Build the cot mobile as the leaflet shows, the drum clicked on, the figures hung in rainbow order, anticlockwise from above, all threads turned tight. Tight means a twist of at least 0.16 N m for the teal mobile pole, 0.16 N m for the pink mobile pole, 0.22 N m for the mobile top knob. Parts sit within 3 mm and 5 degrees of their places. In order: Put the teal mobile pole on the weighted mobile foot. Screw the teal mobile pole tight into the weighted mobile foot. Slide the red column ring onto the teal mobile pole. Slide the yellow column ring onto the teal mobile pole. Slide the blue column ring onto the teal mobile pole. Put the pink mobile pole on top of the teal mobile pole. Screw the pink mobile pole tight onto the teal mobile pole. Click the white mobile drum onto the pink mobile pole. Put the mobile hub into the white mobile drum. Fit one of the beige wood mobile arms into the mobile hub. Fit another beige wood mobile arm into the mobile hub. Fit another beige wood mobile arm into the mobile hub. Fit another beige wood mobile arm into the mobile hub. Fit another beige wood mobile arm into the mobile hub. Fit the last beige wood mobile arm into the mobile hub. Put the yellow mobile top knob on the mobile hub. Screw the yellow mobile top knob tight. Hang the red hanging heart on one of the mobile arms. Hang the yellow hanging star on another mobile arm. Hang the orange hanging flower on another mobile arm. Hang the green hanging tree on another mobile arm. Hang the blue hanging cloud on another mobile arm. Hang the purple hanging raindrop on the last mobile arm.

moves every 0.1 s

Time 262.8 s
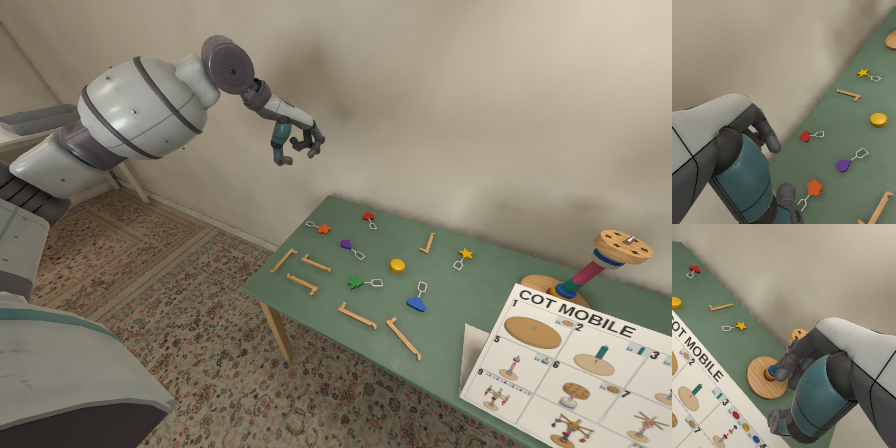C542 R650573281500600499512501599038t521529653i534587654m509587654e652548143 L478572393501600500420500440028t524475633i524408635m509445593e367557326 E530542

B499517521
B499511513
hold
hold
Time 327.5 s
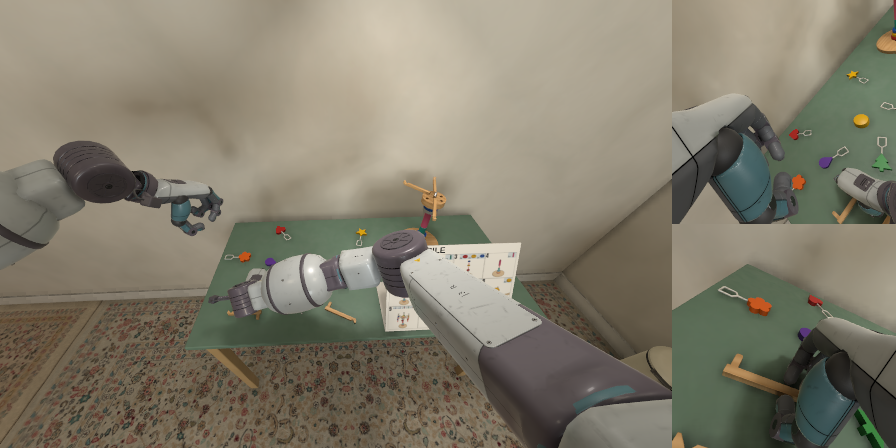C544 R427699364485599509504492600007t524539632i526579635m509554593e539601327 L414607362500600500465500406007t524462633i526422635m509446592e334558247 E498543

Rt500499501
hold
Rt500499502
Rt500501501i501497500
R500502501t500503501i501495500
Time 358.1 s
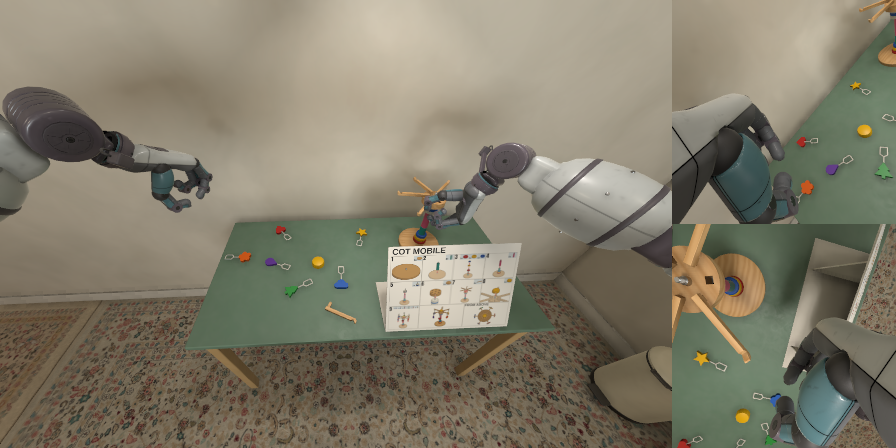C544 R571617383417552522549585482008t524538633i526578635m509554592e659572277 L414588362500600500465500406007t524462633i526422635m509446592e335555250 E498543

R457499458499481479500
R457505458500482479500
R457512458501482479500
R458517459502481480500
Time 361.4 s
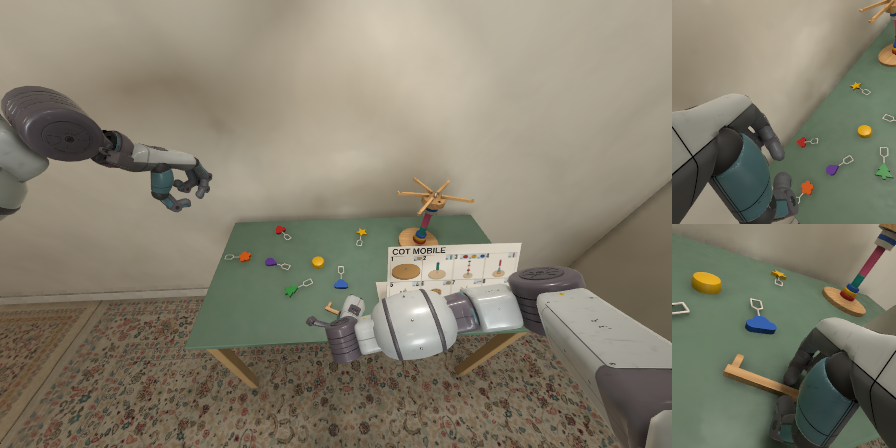C544 R512699338491598515549492587007t524538632i526578635m509554592e611607308 L414587362500600500465500406007t524462633i526422635m509446592e335555250 E498543

R501504500
hold
Rt499499502
hold
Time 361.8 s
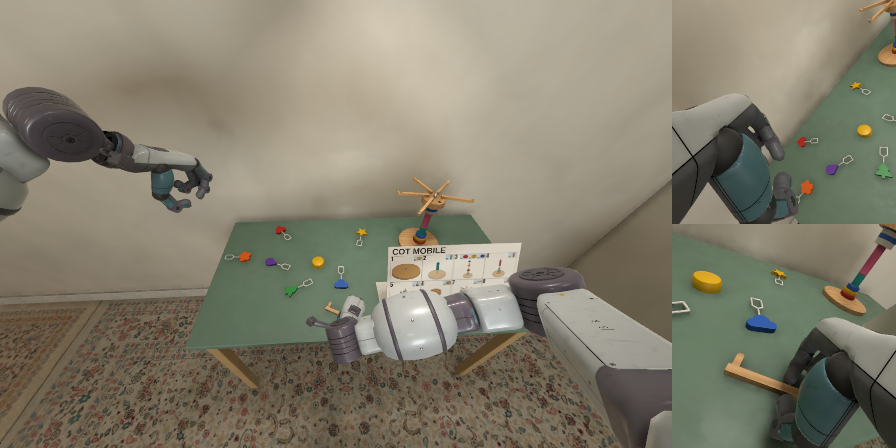C544 R512699338490599514549492587007t524539632i526578635m509554592e611607308 L414588362500600500465500406007t524462633i526422635m509446592e335555250 E498543

R502502501t500501502i501496500
R502502501t500503501i501495500
R502501501i501495500
Rt499503501i500495500
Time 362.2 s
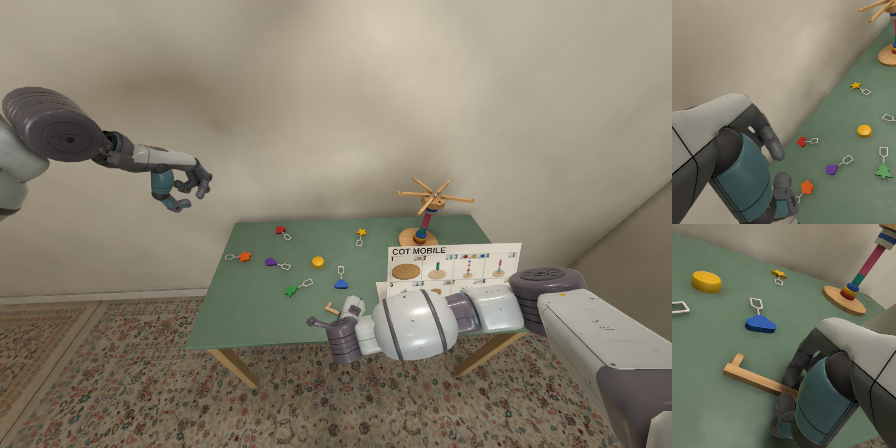C544 R513699338491599514549492587002t525542633i527573636m509554592e611607308 L414587362500600500465500406007t524462633i526422635m509446592e335555250 E498543

Rt499503501i500495500
Rt500498501i500499500
Rt500503498i501496497m500500499
Rt501508496i502491495m500500496
Rt501512494i502488493
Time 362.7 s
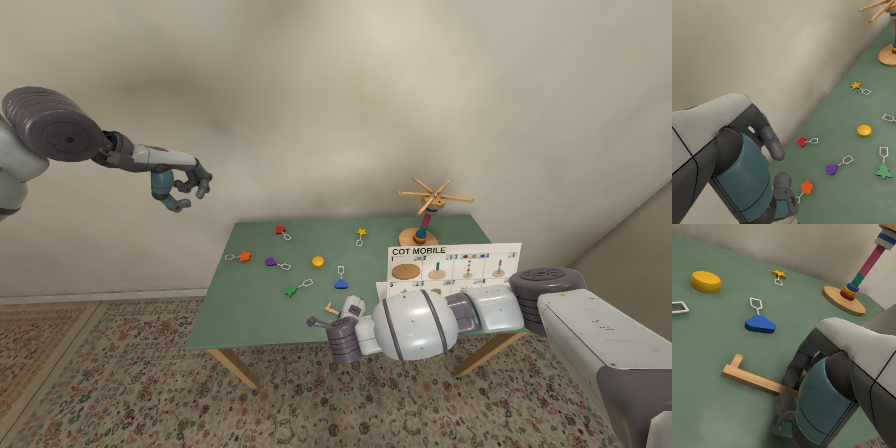C544 R513699338491599514549492587000t525543632i527570635m509554591e611607308 L414587362500600500465500406007t524462633i526422635m509446592e335555249 E498543

Rm500500496
R501499500t501513495i502488494m500500496
R500495500m500500496
R500484502t501511495i502489494m500500496e502492504
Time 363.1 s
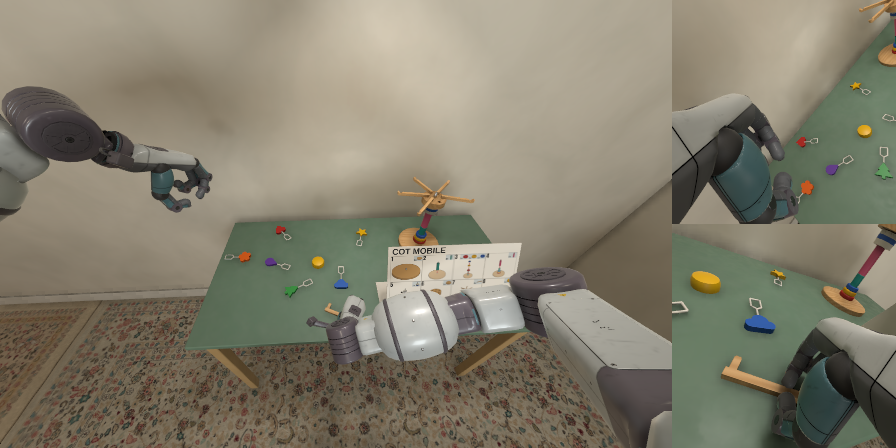C544 R513698338491598515549492587000t524543632i527570635m509554586e611607308 L414587362500600500465500406007t524462633i526422635m509446592e335555249 E498543

R499470504499500500500t501507497i501492496m500500496e505485508
R497457510496500501500t501505498i501494497m500500496e508478510
R494452516492500503500t501506498m500500496e509473512
R495448525489501504500t501507497i501492496m500501497e510468513
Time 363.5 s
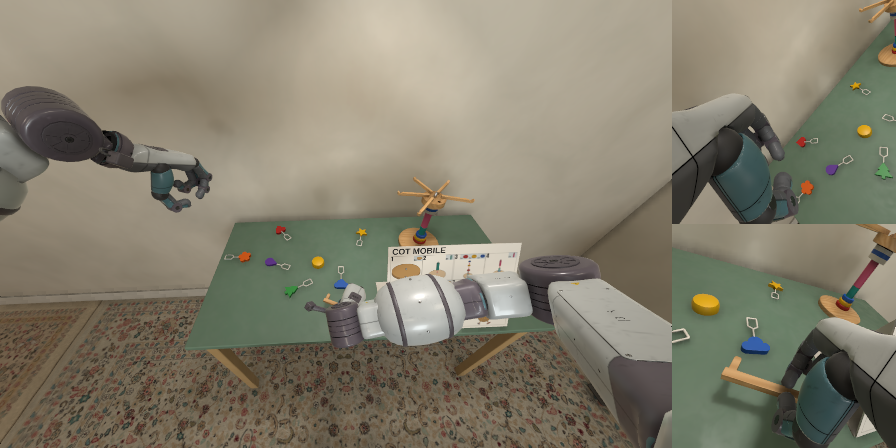C544 R511683341489599510549497587000t524543633i527570635m509554581e614599311 L414587362500600500465500406007t524462633i526422635m509446592e335555249 E498543

R497448528487502505500t501506498i501494497e511467512
R501448530487503505500m500502499e512467509
R505448530487504506500t501505498e513467507
R511448529486505506500e516468504
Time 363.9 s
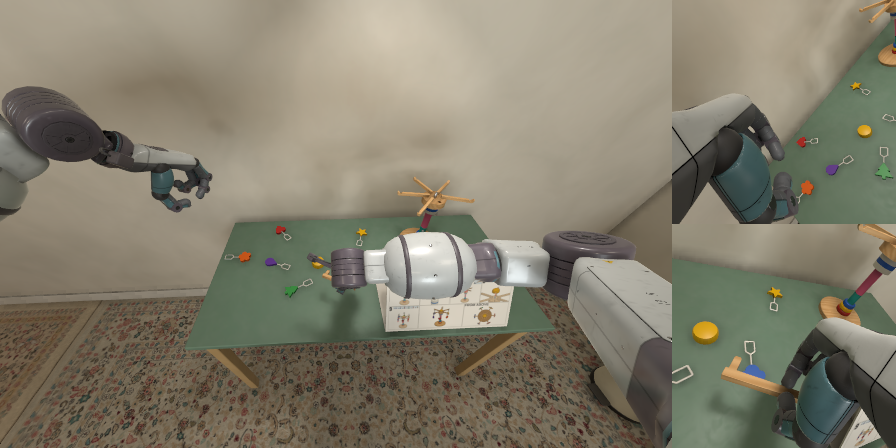C544 R511662352482598493552515584000t524543633i527570636m509556578e619586315 L414587362500600500465500406007t524462633i526422635m509446592e335555249 E498543

R516450527486506506500t501507497i501493496e517471501
R522451527487507506500t501506498i501494497e519472497
R526453526488508507500t501507497i501493496e520474494
R531456525488510507500t501506498i501494497e521476491
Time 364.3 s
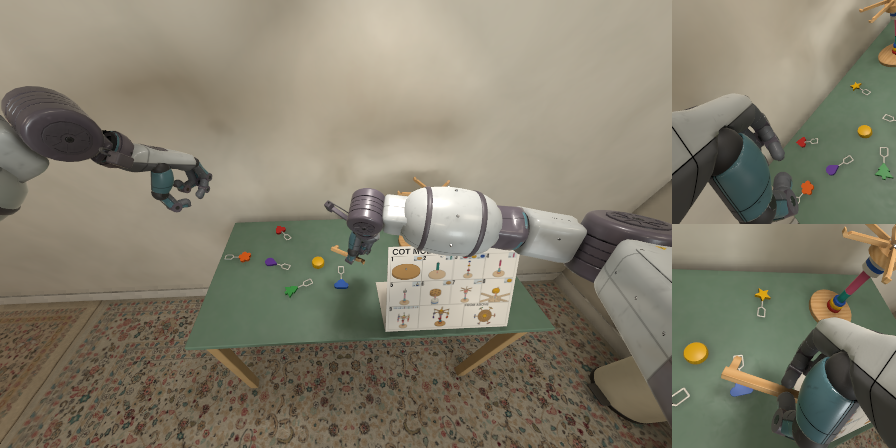C544 R518645361474594480557532576000t524543633i527570636m509556578e626574314 L414587362500600500465500406007t524462633i526422635m509446592e335555249 E498543

R536459523488511507500t501505498e522479489
R540460523488511507500e523481487
R543465521489511508500e523484485
R546467521489512509500e523486483
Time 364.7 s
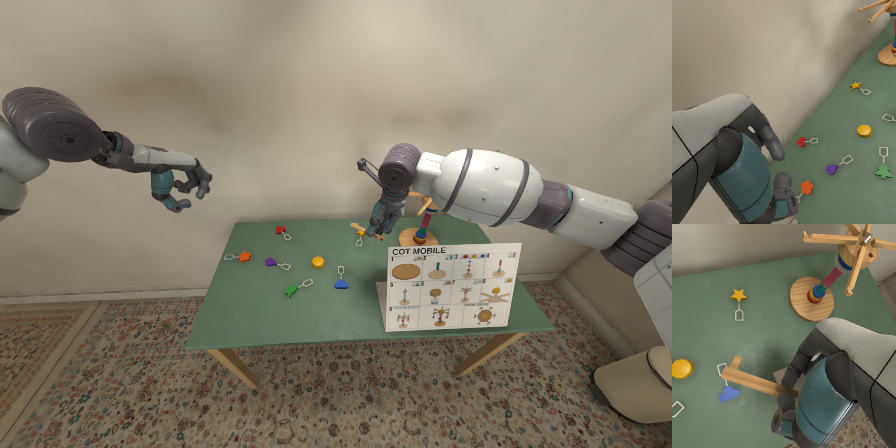C544 R534626371458585469563552557000t524543633i527570636m509556578e635567309 L414587362500600500465500406007t524462633i526422635m509446592e335555249 E498543

R549471520490513509500e522487481
R551476520490513509500e521490480
R553480519491513510500e520492480
R555485519492513510500e519495480
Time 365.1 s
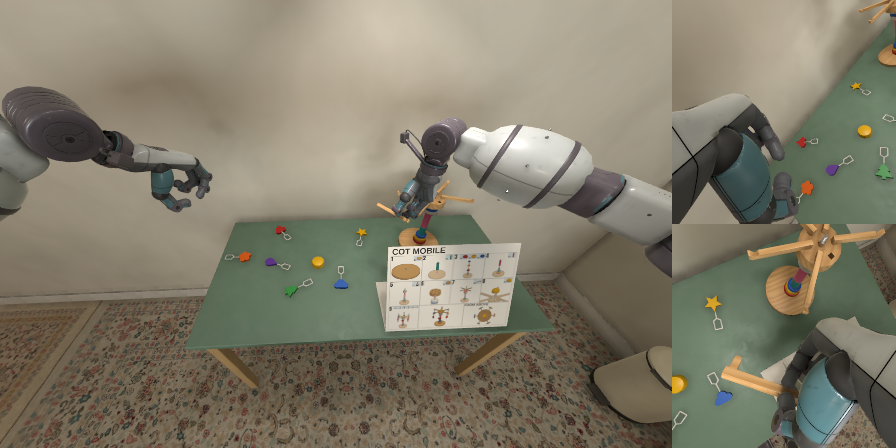C544 R553615380442574467564567537000t524543633i527570636m509556578e644562301 L414587362500600500465500406007t524462633i526422635m509446592e335555250 E498543

R556489519492514511500e518497480
R556493520493514512500e515499481
R557500520493514512500e512501484
R556506521494513513500t501507497i501493497
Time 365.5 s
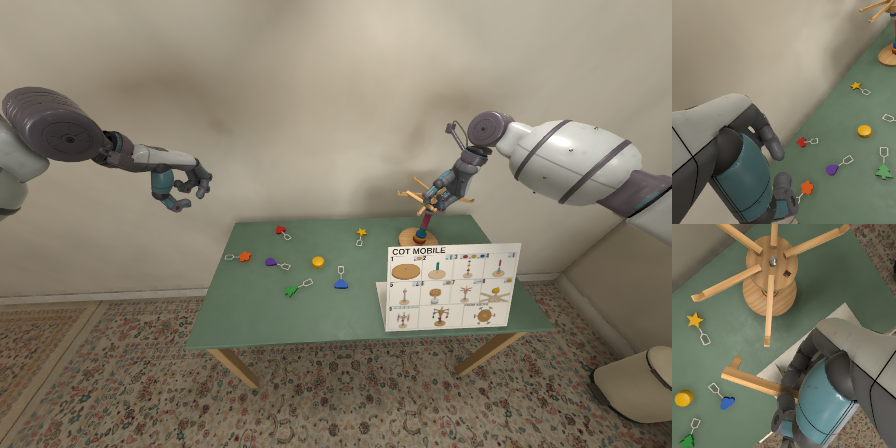C544 R575612388425560473557580517000t524543633i527570636m509556578e650562294 L414587362500600500465500406007t524462633i526422635m509446592e335555249 E498543

R555512522495513513500t502508496i502492496
R551518522496512514500t502509496i502490495
R546521522496511513500t502511495i502489494
R537521518497509511500t502512494i502488493
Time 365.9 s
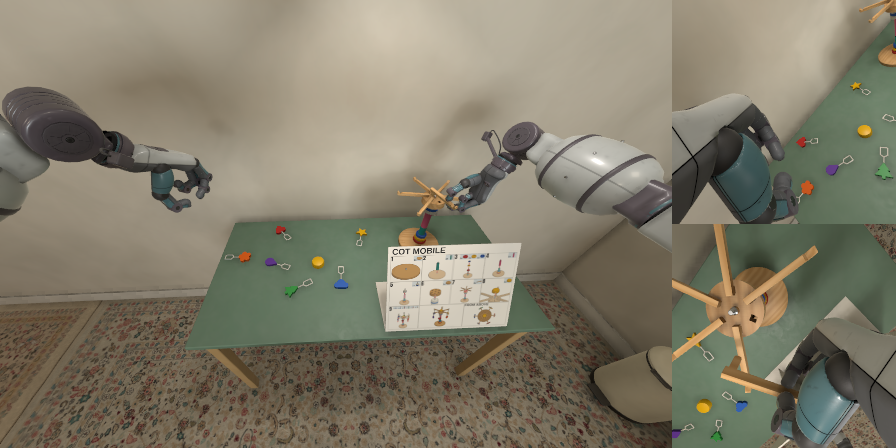C544 R596617397411542483543590503000t525543633i527570636m509556578e651566291 L414587362500600500465500406007t524462633i526422635m509446592e335555249 E498543

R524516513499506508500t502513494
R512510507500504504500
R504504503t501512495i502489494
Rt501508496i501492496
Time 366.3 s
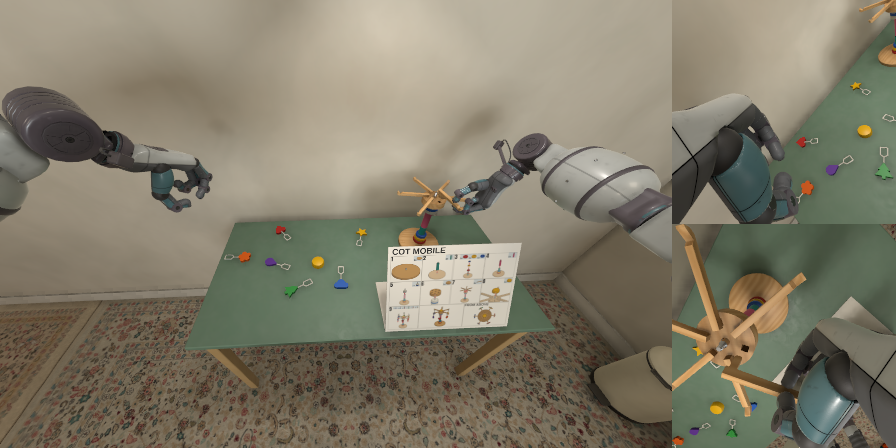C544 R602621401407535488535594499000t524543633i527570636m509556578e650569292 L414587362500600500465500406007t524462633i526422635m509446592e335555249 E498543

Rt501505497i501495497
hold
hold
R501501500
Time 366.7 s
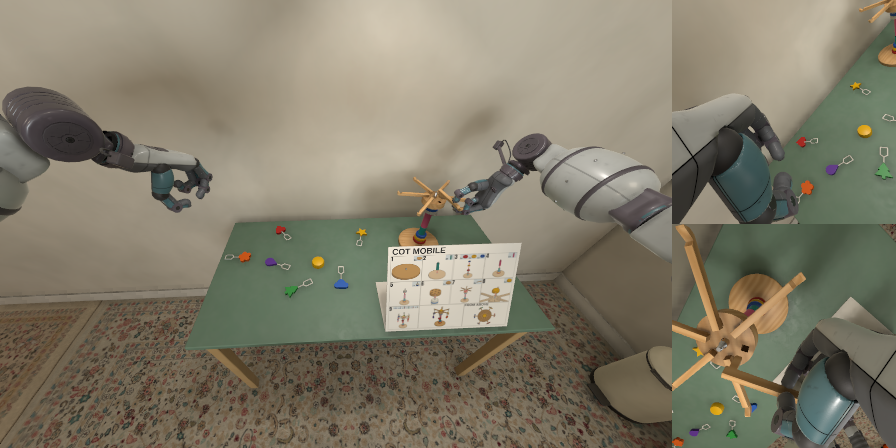C544 R602621401407535488536593499000t524543632i527570635m509556578e650569292 L414588362500600500465500406007t524462633i526422635m509446592e335555249 E498543

R502503500500499500500
R502504500
R502505501499499500500
R502505501499499499500
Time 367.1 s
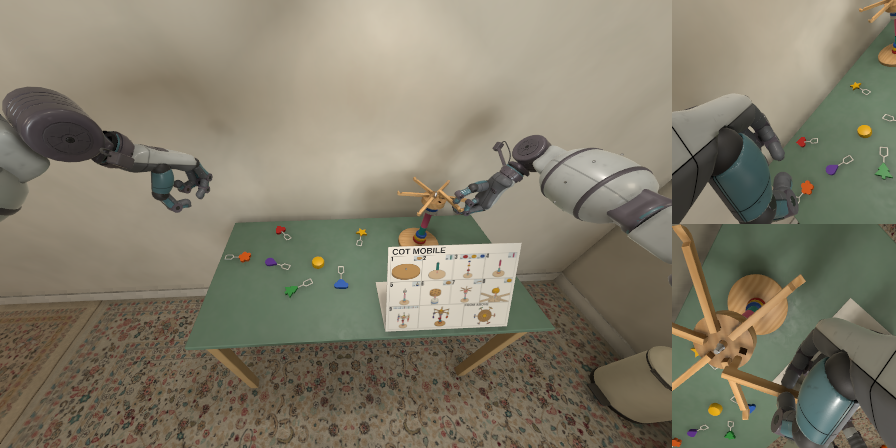C544 R603623401407535487536593499000t524543632i527570635m509556578e649570293 L414587362500600500465500406007t524462633i526422635m509446592e335555250 E498543

R502505501
R502505500499499499500
R503505500499499500500e498498504
R502505500
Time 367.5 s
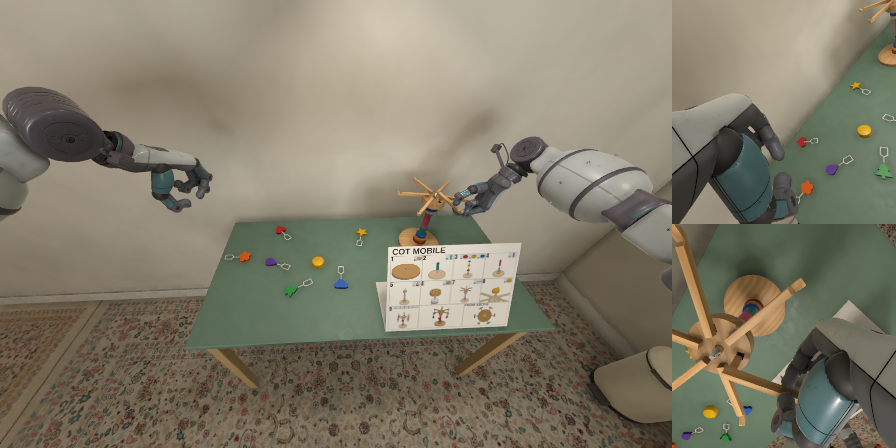C544 R604625401408536485537593499000t524543632i527570635m509556578e648570294 L414587362500600500465500406007t524462633i526422635m509446592e335555250 E498543

R502505501500499500500
R501505500
R500503500
R498502499
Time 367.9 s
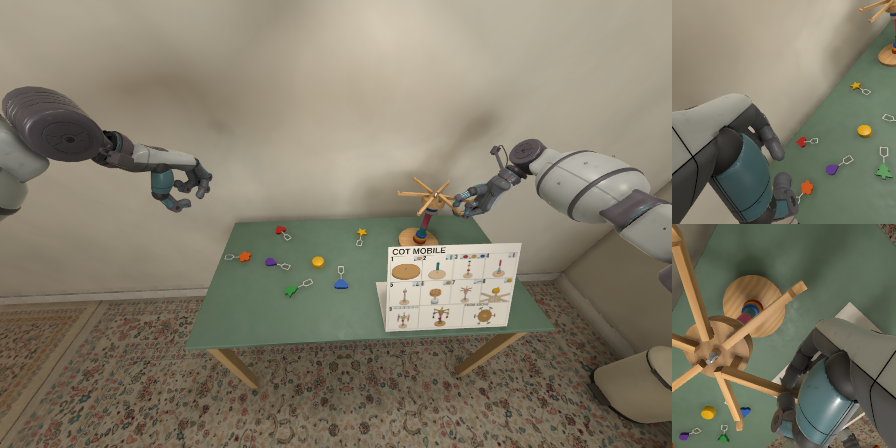C544 R605626401408536484536593499000t524543632i527570635m509556578e648570295 L414587362500600500465500406007t524462633i526422635m509446592e335555249 E498543

R497501499500501500500
R497502499499502501500
R499502499499503504500
R500503500498502508500
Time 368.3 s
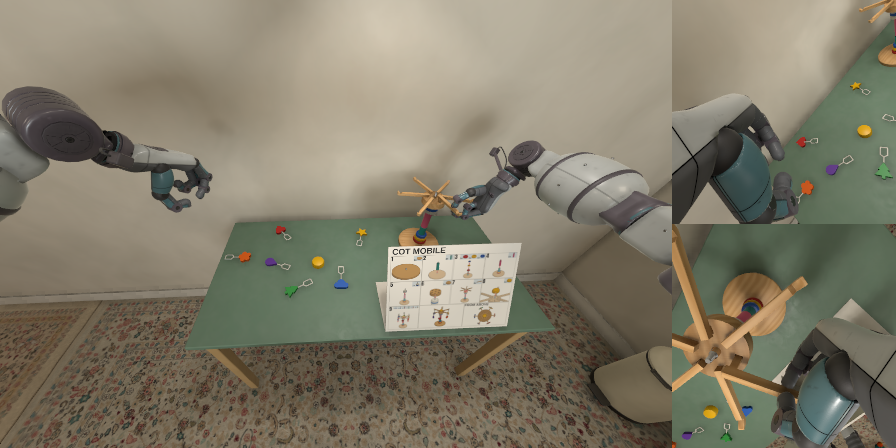C544 R604627401407534486535594497000t524543632i527570635m509556578e648571294 L414587362500600500465500406007t524462633i526422635m509446592e335555249 E498543

R503504501496501511500
R503505501495500513500
R502506501496500513500
R502506501497500510500
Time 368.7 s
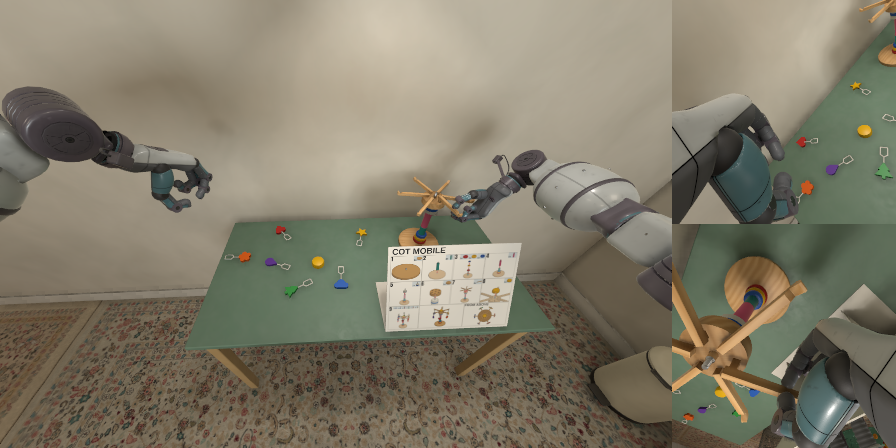C544 R604628401403517486519598492000t524543632i527570635m509556578e644575297 L414587362500600500465500406007t524462633i526422635m509446592e335555249 E498543

R501506500498500507500
R500506500
R500506499
R500505500
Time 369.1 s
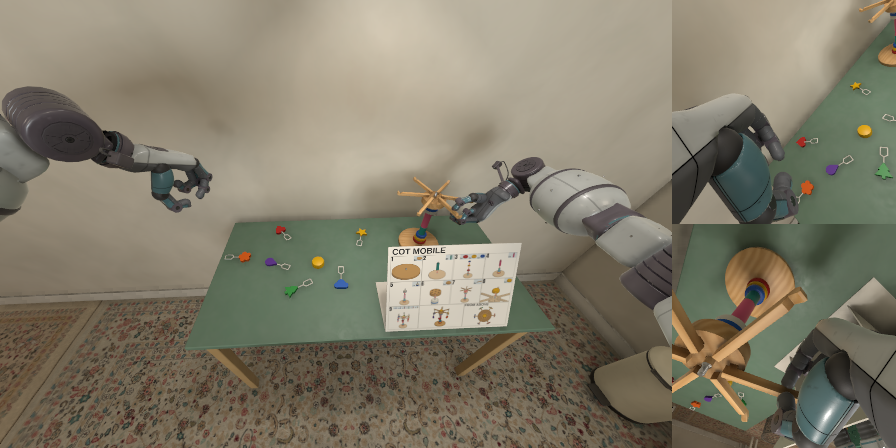C544 R605630401402511486512599490000t524543632i527570635m509556578e642577299 L414587362500600500465500406007t524462633i526422635m509446592e335555249 E498543

R500505500
hold
hold
hold
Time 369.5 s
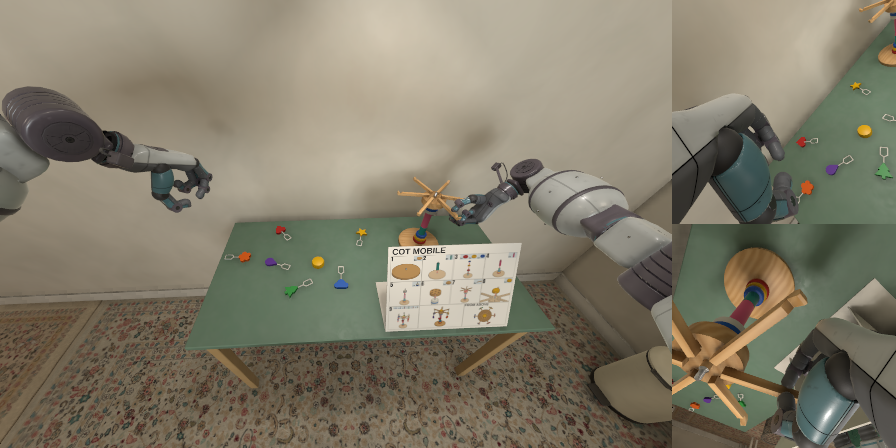C544 R605631401402511486513599490000t524543632i527570635m509556578e642578299 L414587362500600500465500406007t524462633i526422635m509446592e335555249 E498543

R500499500t501503499i501497499
Rt499500500i500499500
Rt500499500i500501500
Rt500499500
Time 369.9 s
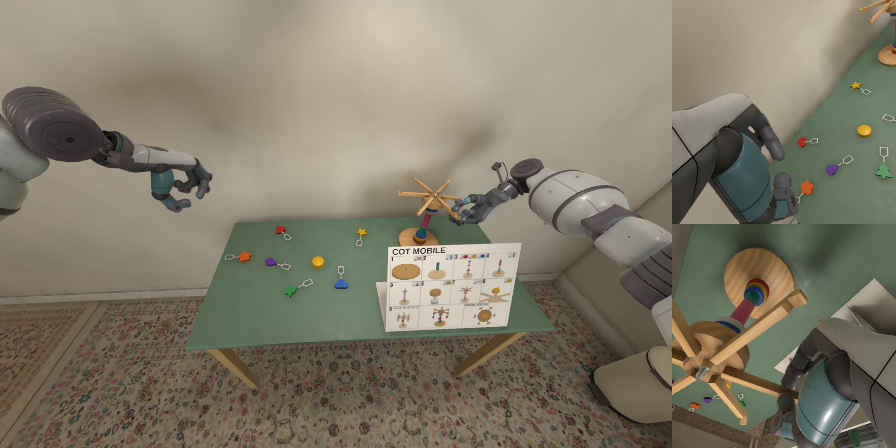C544 R605631401402511486513599490002t524541633i527571636m509556578e642578299 L414587362500600500465500406007t524462633i526422635m509446592e335555249 E498543

Ri500501500
R501499500t500499500i499501500
R505499501t500495500i499505499m500500501
R511499502t500494500i499508499m500499506
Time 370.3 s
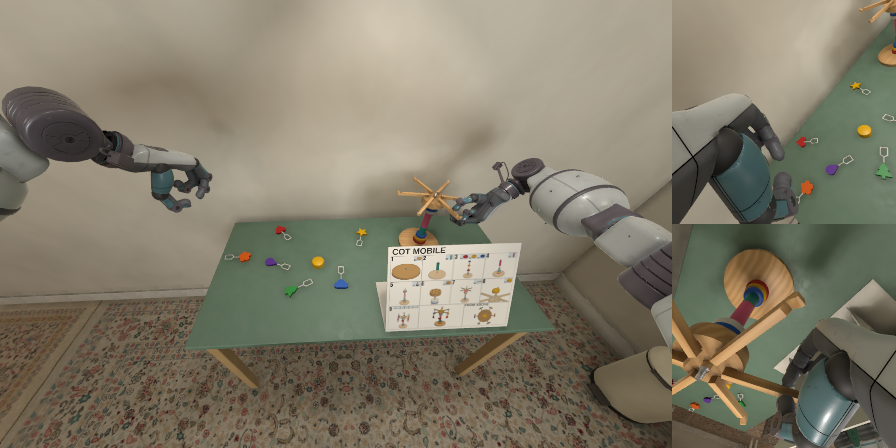C544 R606631401402511486513599490007t524539633i527575635m509556579e642578299 L414587362500600500465500406007t524462633i526422635m509446592e335555249 E498543

R519499503t500497501i499506500m500500507
R524498503i500502500m500500507
R522498503t500502500m500500507
R515499502m500499506
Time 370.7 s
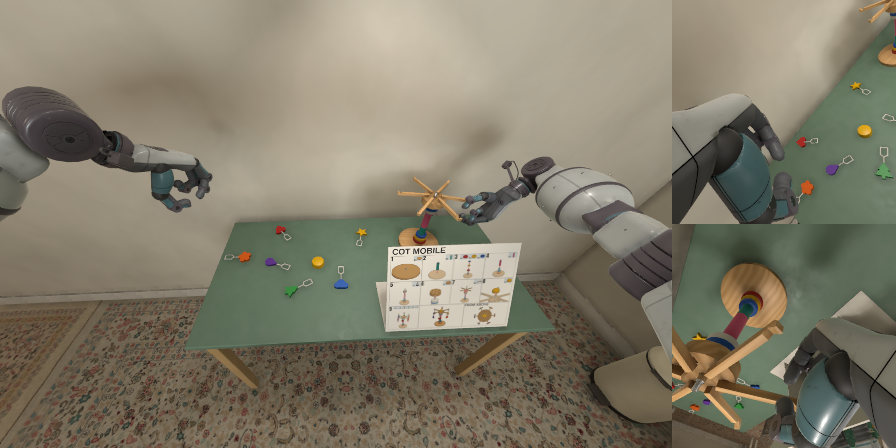C544 R614630402402511486513599490010t524537633i526579635m509556588e639576302 L414587362500600500465500406007t524462633i526422635m509446592e335555249 E498543

R507500501t500501500m500499505
hold
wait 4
Ri500500501
Rt500497505i499505507m499500505
